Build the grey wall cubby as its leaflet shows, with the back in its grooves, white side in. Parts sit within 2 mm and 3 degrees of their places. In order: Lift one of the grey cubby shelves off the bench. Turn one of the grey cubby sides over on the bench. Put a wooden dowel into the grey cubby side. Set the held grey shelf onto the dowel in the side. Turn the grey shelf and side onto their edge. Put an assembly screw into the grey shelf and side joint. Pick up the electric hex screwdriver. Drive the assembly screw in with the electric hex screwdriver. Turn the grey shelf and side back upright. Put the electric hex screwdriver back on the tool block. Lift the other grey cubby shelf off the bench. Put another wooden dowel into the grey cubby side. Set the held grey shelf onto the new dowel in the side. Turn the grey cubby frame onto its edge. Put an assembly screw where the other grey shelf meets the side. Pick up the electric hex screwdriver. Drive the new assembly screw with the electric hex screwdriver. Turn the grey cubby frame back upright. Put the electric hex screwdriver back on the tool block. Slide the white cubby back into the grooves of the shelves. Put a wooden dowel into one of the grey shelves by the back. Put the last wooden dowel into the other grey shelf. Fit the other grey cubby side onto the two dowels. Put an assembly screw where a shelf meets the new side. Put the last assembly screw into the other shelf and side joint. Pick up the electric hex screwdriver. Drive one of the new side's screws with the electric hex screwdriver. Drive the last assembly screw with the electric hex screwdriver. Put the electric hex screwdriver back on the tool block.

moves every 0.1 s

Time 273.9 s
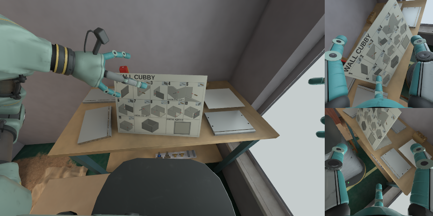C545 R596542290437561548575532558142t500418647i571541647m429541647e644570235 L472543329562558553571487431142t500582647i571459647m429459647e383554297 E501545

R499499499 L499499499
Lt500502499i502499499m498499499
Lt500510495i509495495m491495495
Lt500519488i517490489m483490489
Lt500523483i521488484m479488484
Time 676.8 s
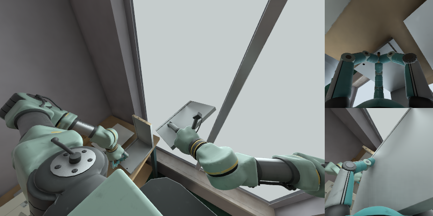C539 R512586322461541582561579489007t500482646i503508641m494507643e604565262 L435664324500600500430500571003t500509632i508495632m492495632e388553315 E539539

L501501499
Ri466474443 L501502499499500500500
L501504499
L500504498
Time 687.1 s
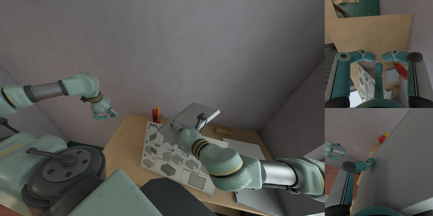C539 R515586322462540583555582486007t500482646i503508641m494507643e606567260 L426600358499596527475474593018t500517632i515491632m485491632e377539292 E539539

R544490497492515524500
R551489496492516527500
R555488494492516528500i466474449
R558489493492516528500
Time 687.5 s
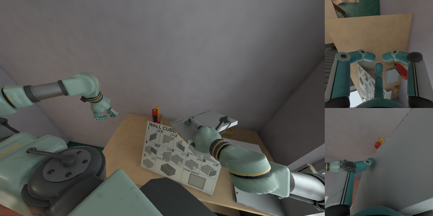C539 R531583322465537586525592470007t500482646i503508641m494507643e615572249 L426600358499596527475474593018t500517632i515491632m485491632e377539292 E539539

R559490491493515527500
R560493491494515527500e529518445
R560496490496515527500e524523443
R560499490497516527500
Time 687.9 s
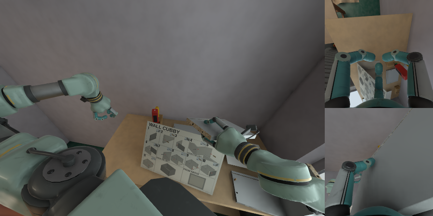C539 R548581320469533589492592463007t500482646i503508641m494507643e624577233 L426600358499596527475474593018t500517632i515491632m485491632e377539292 E539539

R560502489499517528500
R558504488500517528500
R556508487502517528500
R554511487503517528500
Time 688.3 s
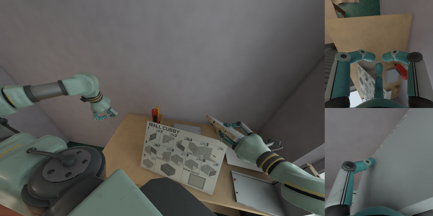C539 R566582317476525594459585467007t500482646i503508641m494507643e627586216 L426600359499596527475473593018t500517632i515491632m485491632e377539293 E539539

R551515486504517527500t500538474
R548518486505518527500t500538472i466475451
R544522485505518527500
R541524484506518527500t500540469i467475456
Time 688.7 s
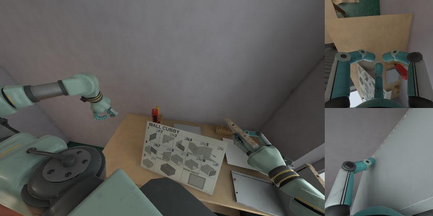C539 R579587314486517598434572478007t500482646i503508641m494507643e624598200 L426600359499596527475473593018t500517632i515491632m485491632e377539293 E539539

R537527483507518528500
R533530482508518527500
R529533481508518528500e448556463
R526535480509517527500e441555466
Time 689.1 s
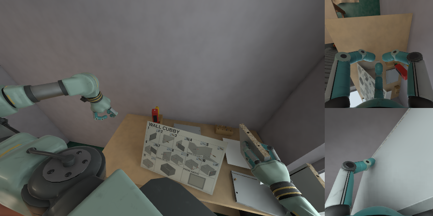C539 R590596310501507600414551497007t500482646i503508641m495507643e613613188 L426600359499596527475474593018t500517632i515491632m485491632e377539293 E539539

R523537478509517528500e433554468
R520540478509517528500
R516542477508517528500
R512542478508516526500
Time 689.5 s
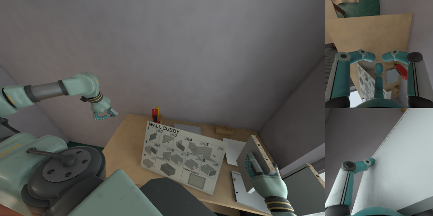C539 R598609303519500598404519518007t500482646i504508642m495507643e593628179 L426600359499596527475474593018t500517632i515491632m485491632e377539293 E539539

R508536480506513521500
R505528485505510516500
R502516490503506510500
R501508494
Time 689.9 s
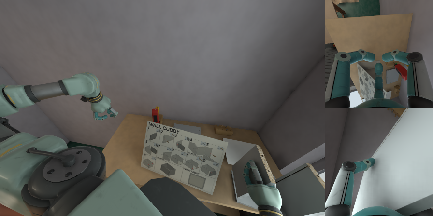C539 R600618299529499596404501529007t500482646i504508642m495507643e576636175 L426600359499596527475474593018t500517632i515491632m485491632e377539293 E539539

hold
hold
hold
hold
R500499499499499498500
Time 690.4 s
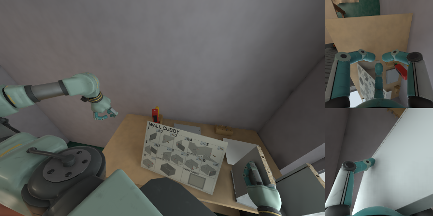C539 R600618298529499596404500529007t500482646i504508642m495507643e574637175 L426600359499596527475474593018t500517632i515491632m485491632e377539293 E539539

R500500499498498496500
R501503498497498494500
R501506498497498494500
R501508498
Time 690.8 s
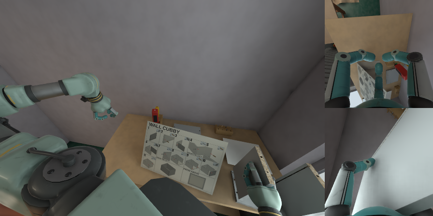C539 R600620298527500596404506527007t500482646i504508642m495507643e576636174 L426600359499596527475474593018t500517632i515491632m485491632e377539293 E539539

R501508498499499497500
hold
hold
hold
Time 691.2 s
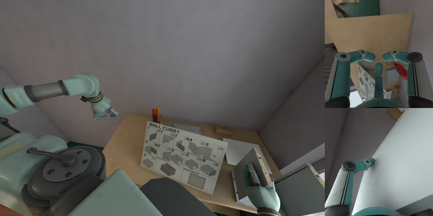C539 R600622298527500596404508527007t500482646i504508642m495507643e576635173 L426600359499596527475474593018t500517632i515491632m485491632e377539293 E539539

hold
R500499499
R500500499
R500501499
R500502498
R500503498
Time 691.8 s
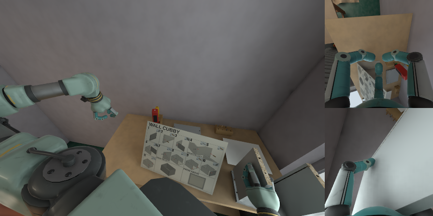C539 R600623298527500596404508527007t500482646i504508642m495507643e576635173 L426600359499596527475473593018t500517632i515491632m485491632e377539293 E539539

R500504498
R500504498
R500504499
hold
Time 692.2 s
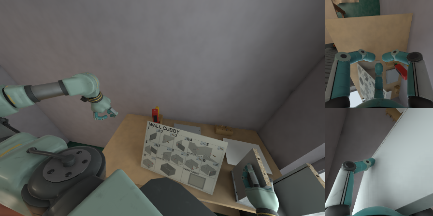C539 R600624298527500596404508527007t500482646i504508642m495507643e575636173 L426600359499596527475473593018t500517632i515491632m485491632e377539293 E539539

R500502499500500500500
hold
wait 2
R500504499
R500507499
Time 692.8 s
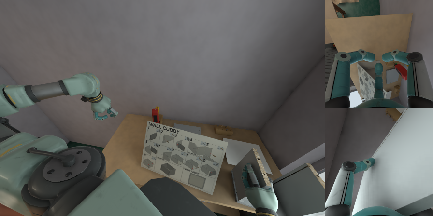C539 R600624299527500596404508527007t500482646i504508641m495507643e575636173 L426600359499596527475473593018t500517632i515491632m485491632e377540294 E539539

R500512499
R500516498
R500517498
R501518499
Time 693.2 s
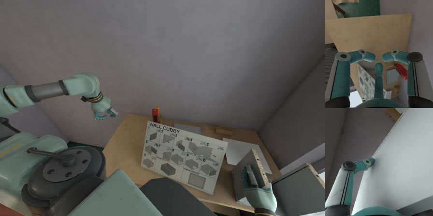C538 R601626299527499596404508527007t500482646i503508641m494507643e574636173 L426600359499596527475473593018t500517632i515491632m485491632e378540294 E539539

R501516499
Rt500541467
hold
R500513499
R500513499498500501500
Ri467475457
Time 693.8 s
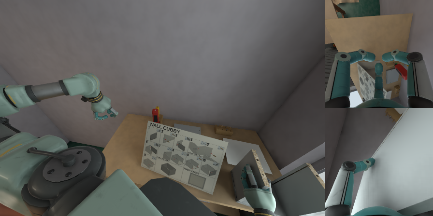C538 R601627299527498596404509527007t500482646i503508641m494507643e574637174 L427600359499596527475473593018t500517632i515491632m485491632e378540294 E539539

hold
E498501
E483503
E454507
E418513
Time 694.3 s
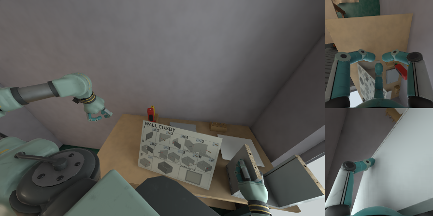C539 R597626304522498598403509522007t500482646i503507641m494507643e576636178 L420600355498596527470473592018t500517632i515491632m485491632e374539288 E536539

E385518
E365521
Ri468475457m537475451 E360522
E373520
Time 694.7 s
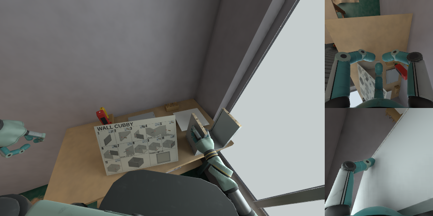C544 R540624344467498594406509467007t500482646i503507641m494507643e590634226 L363598294484596522426473562018t500517632i515491632m485491632e360537213 E504544

Ri469475456m536475451 E401515
Ri470475456 E439509
Ri471475456m535475451
Rm534475451
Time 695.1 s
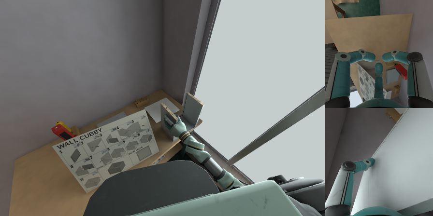C546 R508623351443498582418509444007t500482646i503507641m494507643e586633250 L350597256479596517412473540018t500517632i515491632m485491632e368536177 E489546

Ri472476457
Ri473476457m533475452
Ri474476457m532475452
hold
Ri473475458m533475453 L502498503t500495500i496502500m504502500
Ri472475459m534475454 L505496510500500499500
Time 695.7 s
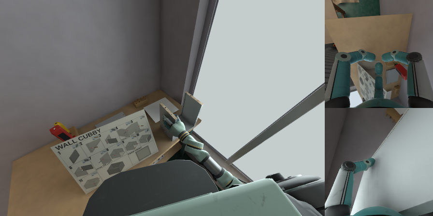C546 R506623351442498582419510443007t500482645i503508640m493507642e586633251 L349597254478596517412473539017t500516632i515492632m486492632e369536175 E488547

Ri471475459m535475454 L509494521500501498500t500495500i496502500m504502500
L517490538501501496500t500496500i496503500m504503500
Ri470475458m536474453 L524486554501502494500t500496500i496503500m504503500
Rm537474453 L530485564501502493500t500496500i496503500m504503500
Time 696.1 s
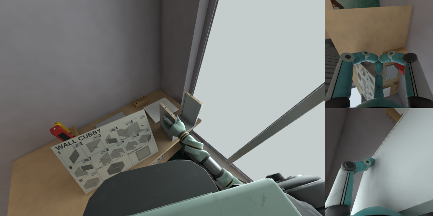C546 R506623351442498582419510443008t500482645i503508640m493507642e586633251 L354594265482597518411477540003t500509632i509495633m491495633e365537183 E488547

L535485569501502492500t500496500i496502500m504502500
Ri469475459 L539486570500501492500t500496500i495502500m504502500
Rm538474453 L541487569500501492500t500497498i495502497m505502497
L544488568499501492500t500497498i496502497m504502497
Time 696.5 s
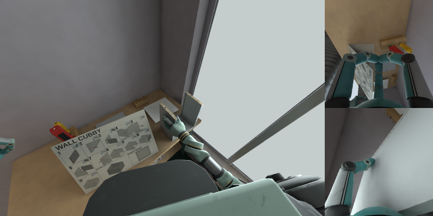C546 R506623351442498582419510443008t500482645i502508641m493507643e586633251 L365590285491598518410484541000t500507633i507496633m493496633e357544205 E488547

Ri468475458e499501496 L547489568499501493500i496503497m504503497e495527587
Rm539474452 L550490567499501493500e502519589
L553490566498501494500e508512587
L556490565498501494500
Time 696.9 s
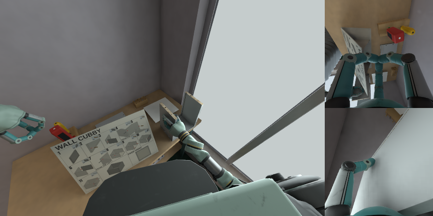C546 R506623351442498582419510443007t500482645i502508641m493507643e586633251 L380587305499599516410492542000t500507633i507496633m493496633e357552231 E488547

L558491563498501494500
L561492561498501495500
L563493559498501495500
L566494557497502496500
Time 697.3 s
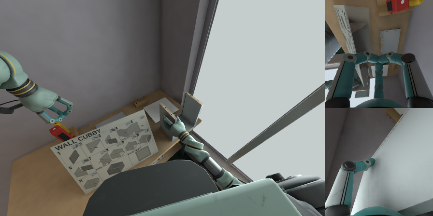C546 R506624351442498582419509443007t500482645i502508641m493507643e586633250 L396586321504599514410498543000t500507633i507496633m493496633e363552256 E488547

L568495555497502496500
L570496551497502497500
L573497548497502497500e549497566
L575498545497502498500
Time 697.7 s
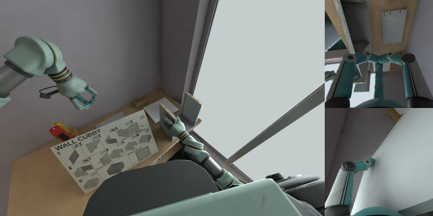C546 R506623350442498582419509443007t500482645i502508641m493507643e586633250 L419585339508599509411503545000t500507633i507496633m493496633e375550276 E488547

L577500541497502498500i496502497m504502497
L579501537497502499500
L580503533
L582505529498501500500
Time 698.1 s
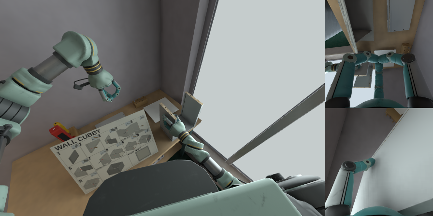C546 R506623350442498582419509443007t500482645i502508641m493507643e586633250 L442585350510599506412506547000t500507633i507496633m493496633e392549293 E488547

L583508524498501501500e567500540
L584511519498501502500m504501497e570502536
L585514513497501502500e573505532
L585518507498501503500
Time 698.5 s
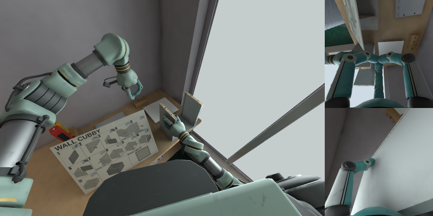C546 R506623350442498582419509443007t500482645i502508641m493507643e585633250 L467589355508600503412506548000t500507633i507496633m493496633e413549305 E488547

L585521501498500503500
L584525495499499504500
L581528490499498504500
L574531487499498504500
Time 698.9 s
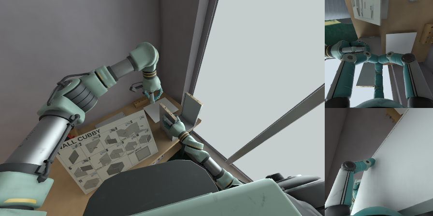C546 R506624350442498582419509443007t500482645i502508641m493507643e585633249 L489595355504600501412503547000t500507633i507496633m493496633e434551310 E488547

L564533486499498504500
L546533489499498503500
L529531493
L514527497
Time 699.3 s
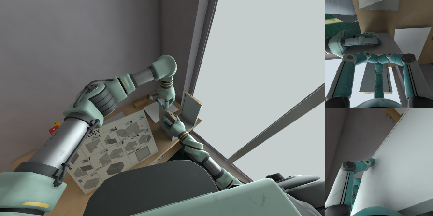C546 R505624350442498582419509442008t500482645i502508641m493507643e585633250 L506606351500600499411500545000t500507633i507496633m493496633e449555311 E488547

L505523499
L501519500
L500517499t500498499
L500517499t500493495i489506492m511506492
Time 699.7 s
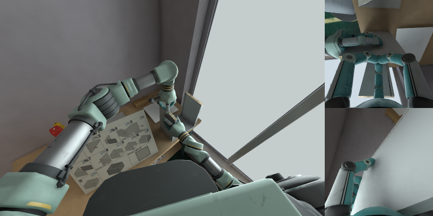C546 R506625351442498582419509443007t500482645i503508641m494507643e585633250 L507610351500600500411500545000t500506631i507496632m493496632e451559311 E488547

Lt500483487i477513478m523512478
L499511500t500476477i470517462m530517462
L499504500t500475478i469517462m530518462
R500507499 L499495500
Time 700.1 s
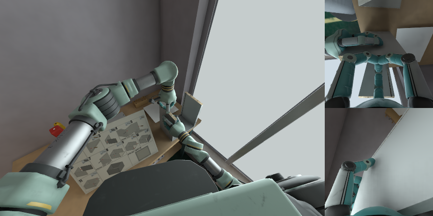C546 R506625351442498582419509442007t500482645i503508641m494507643e585633250 L508610352500600500411500545000t500505630i506496631m495496631e451559311 E488547

L499486499t500476477m530518461
L499482499t500476476i470518460
L499480499t500476475m530518459
L498485498
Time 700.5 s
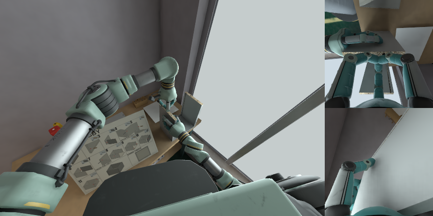C546 R506625350442498581419509442007t500482645i503508641m494507643e585633249 L508606351500600500411500545000t500505631i506497632m495496632e450556311 E488547

hold
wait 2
R499498499500500500500
Li470517459
Lt500477475m529517459
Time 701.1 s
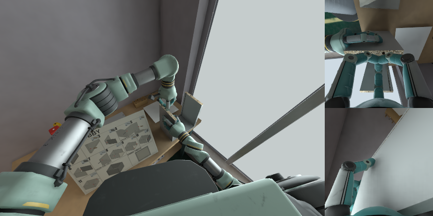C547 R506624350442498582419509443007t500482645i503508641m494507643e585633248 L507605351500600500411500545000t500505631i506497632m495496632e450554311 E488547

R500499499 Li471516459m529516459
Lt500478475
Rt500536474i470478465m535476461 Lt500479476i472515461m528515461
R499496499t500517491i485489488m518488487 Lt500482480i475513468m525513467
R499492499t500499500i500500501m500500501 Lt500486484i478511474m522511474
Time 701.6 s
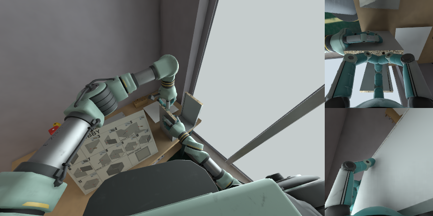C547 R506624350442498582419509443008t500482645i503508641m494507643e585633248 L507605350500600500411500545000t500505631i506497631m495496632e450554310 E488547

R499491499t500498500i501501500m499501500 Lt500489488i482508480m518508480
Rt500497500i502501500m498501500 Lt500493491i486505486m514505486
Rt500497500i502501499m497501499 Lt500497495i491502492m509502492
Rt500489500i514505501m487505500 Lt500501499i496499497m504499497
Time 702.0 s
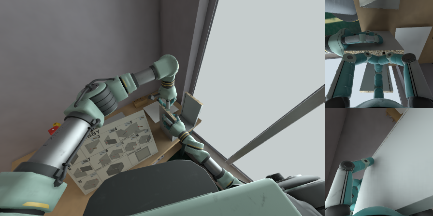C547 R505623349442498582419509442015t500479646i507511643m491509644e585633249 L507605350500600500411500545000t500506629i506496630m495496630e450554310 E488547

Rt500487501i522508503m480508502 Lt500504502i501497501m499497501
Rt500491500i522507503 Lt500508503i505494503m495495503
Ri513503503m489504502 Lt500504503i503497503m497497503
Ri505500501 Li502498502m498498502
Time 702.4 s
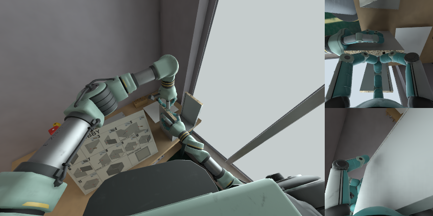C547 R505622349442498582419509442047t500467646i526517645m474516646e585633249 L507605350500600500411500545006t500511631i508492631m492493632e450554310 E488547

Rt500500501
R497499499 Lt500498500i499501500m501501500
Lt500497500i499502500m502502500
Lt500497500i502500500m498501500
Lt500497500i502500500
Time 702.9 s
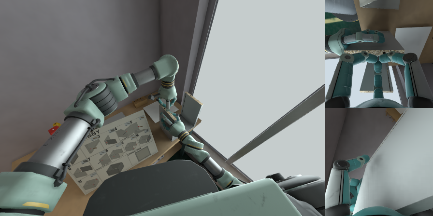C547 R505623350442498581419509442049t500467647i529517646m472516646e585633249 L507605350500600500411500545005t500510633i509493633m492493633e450554310 E488547

Lt500496500i502500500m498500499
Lt500496496i493505494m508505493
Lt500486487i479513480m522513479
Lt500499501i498502501m502502501
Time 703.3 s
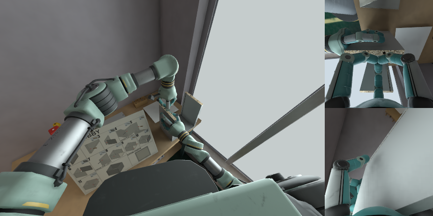C547 R505623349442498581419509442049t500467647i529517646m472516646e585633249 L507605350500600500411500545000t500505630i507495630m494495629e450554310 E488547

Li500501503m500501503
Li499500503
Lt500499500i497502501m502502501
Lt500498497i497502497m502502497
Lt500497497m503502497
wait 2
R500499498 Li497502498
R503499494 L499495499
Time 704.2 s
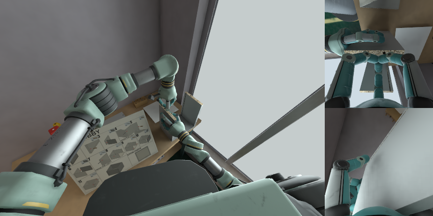C547 R505623349442498581419509442049t500467647i529517646m472516646e585633249 L507605350500600500411500545000t500506633i507495633m493495633e450554310 E488547

R508499487 L499491499t500496498
R516499475 L499484498
R525499463 L499480498
R532500454 L500479498
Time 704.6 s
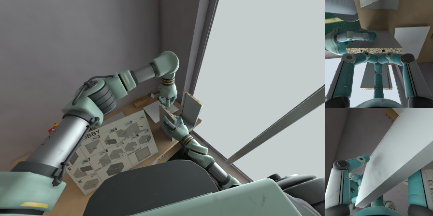C547 R510623342442499582419509442049t500467647i529517646m472516646e589632243 L507601350500600500411500545000t500506633i507495633m493495632e450552310 E488547

R535501451 L499482498
R536506455500502502500 L499488498t500497498i497503498
R535512462499503503500
R534517473498504504500
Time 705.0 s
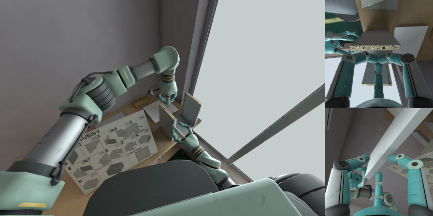C547 R521625330443498582418507444049t500467647i529517646m472516646e595628226 L507598351500600500411500545000t500506633i507495633m493495632e450549311 E488547

R533521483497505505500
R538522492497505506500 L499498499
R545522499497505507500
R556519506498504506500
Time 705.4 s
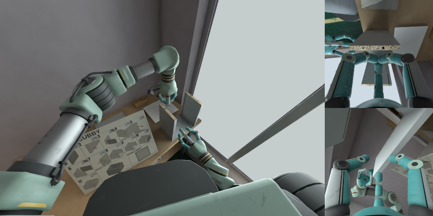C547 R533632327448498585415500448049t500467647i529517646m472516646e596625216 L507597351500600500411500545000t500506633i507495633m493495632e450549311 E488547

R564515512499503505500
R569506522501503502500 Li496503498
R568498532502504499500
R558486543504505496500
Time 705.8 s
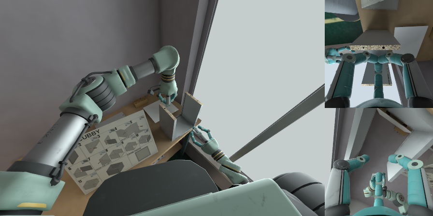C547 R553634334450496587413498450049t500467647i529517646m472516646e603620217 L507597351500600500411500545000t500506633i507495633m493495632e450549311 E488547

R544477550504504494500
R528470552502500494500
R515467548499496496500
R507470538497492500500
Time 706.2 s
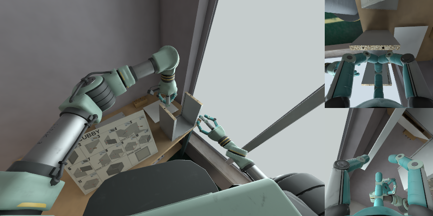C547 R562627349450497586414504450049t500467647i529517646m472516646e613616230 L507597351500600500411500545000t500506633i507495633m493495632e450549311 E488547

R503477525496491502500
R502485513
hold
hold
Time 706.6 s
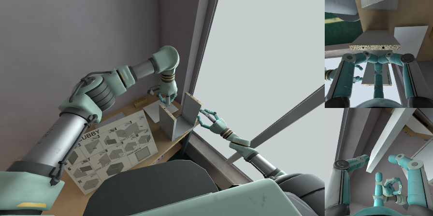C547 R563622354444498583417500444049t500467647i529517646m472516646e620609240 L507597350500600500411500545000t500506633i507495633m493495632e449549310 E488547

R499498499
hold
hold
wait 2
L498499498
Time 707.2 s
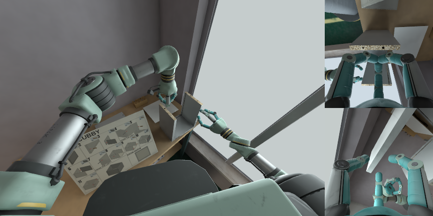C547 R563622354444498583417500444049t500467647i529517646m472516646e620609241 L507597350500600500411500545000t500506633i507495633m493495632e449549310 E488547

L497499497
hold
hold
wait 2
R497499503499500500500
